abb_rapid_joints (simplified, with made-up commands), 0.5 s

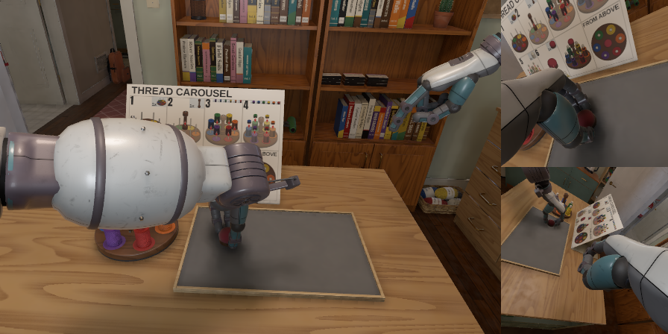R joints 131 53 -74 86 111 -78 -32, 802 -261 251, 0 0 -100, 39 92 0, 0, tips 44 96 117, 40 136 150, 8 50 80. L joints 144 48 -115 119 56 -75 96, 745 182 33, 1 0 -100, -95 -31 -1, 33, tips 21 -31 153, 34 -84 154, 8 -85 154. Torso joints 276. Camera 181 204 530, 86 -10 -50, -10 -99 3
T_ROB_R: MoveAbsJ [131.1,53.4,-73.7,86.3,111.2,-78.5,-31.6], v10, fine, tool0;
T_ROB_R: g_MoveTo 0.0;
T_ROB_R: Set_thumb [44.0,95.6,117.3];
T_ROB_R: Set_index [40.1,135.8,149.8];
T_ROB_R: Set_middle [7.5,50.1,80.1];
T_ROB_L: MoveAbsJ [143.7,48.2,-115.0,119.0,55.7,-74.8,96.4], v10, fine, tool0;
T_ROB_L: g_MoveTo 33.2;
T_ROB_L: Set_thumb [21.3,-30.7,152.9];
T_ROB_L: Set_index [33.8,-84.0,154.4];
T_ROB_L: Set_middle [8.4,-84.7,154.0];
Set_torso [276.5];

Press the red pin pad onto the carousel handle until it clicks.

T_ROB_R: MoveAbsJ [130.8,53.4,-73.8,86.4,111.2,-78.3,-31.7], v10, fine, tool0;
T_ROB_R: Set_thumb [43.9,95.6,117.3];
T_ROB_R: Set_index [40.4,135.6,149.4];
T_ROB_R: Set_middle [7.5,49.5,80.4];
T_ROB_L: MoveAbsJ [147.4,50.7,-113.6,118.3,60.2,-76.5,92.8], v150, fine, tool0;
T_ROB_L: g_MoveTo 18.2;
T_ROB_L: Set_thumb [22.6,-47.7,148.8];
T_ROB_L: Set_index [32.5,-75.3,152.5];
T_ROB_L: Set_middle [8.1,-76.4,151.2];
Set_torso [278.9];
